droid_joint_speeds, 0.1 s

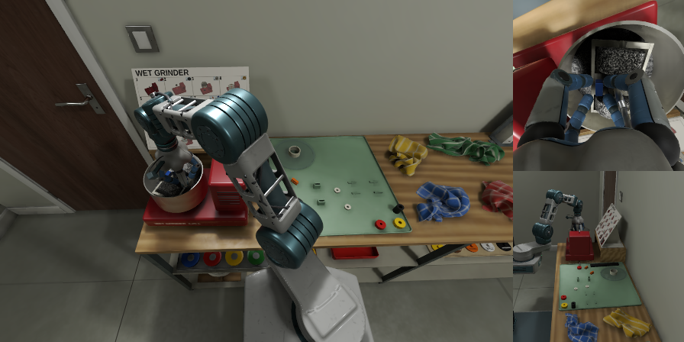R joints -33 -19 26 93 0 61 24, 457 414 174, 0 0 -100, 89 46 0, 33, tips 0 -26 158, 25 0 156, 0 25 157, -27 0 157. Torso joints 589. Base. Camera 15 163 775, 62 0 -79, -1 -100 0

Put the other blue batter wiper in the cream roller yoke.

[-0.01, 0.00, -0.06, -0.04, 0.00, 0.09, 0.00, 0.77, 0.000, 0.000, 0.000, 0.000, 0.000, 0.000, 0.000, 0.000, 0.000, 0.000, 0.000, 0.000, 0.000, 0.000, 0.000, 0.00]
